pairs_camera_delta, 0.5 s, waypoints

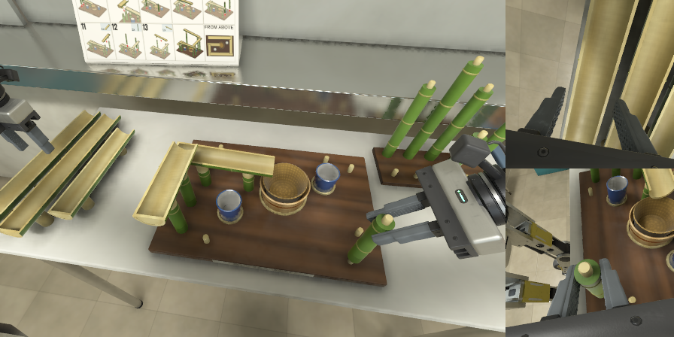R 188 87 368, -72 40 57, 5 -78 62, 25. L -513 -52 580, 0 62 78, 99 11 -9, 58. Base. Head 8 52. Camera 513, 0 -62 -78

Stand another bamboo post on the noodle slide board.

R: position x=-1 y=+12 z=+14 rotation rx=+0.0 ry=-0.1 rz=-0.1 grip=-3 | L: position x=+0 y=+0 z=+0 rotation rx=+0.0 ry=+0.0 rz=+0.1 | head pan=-0.1 tilt=-0.1
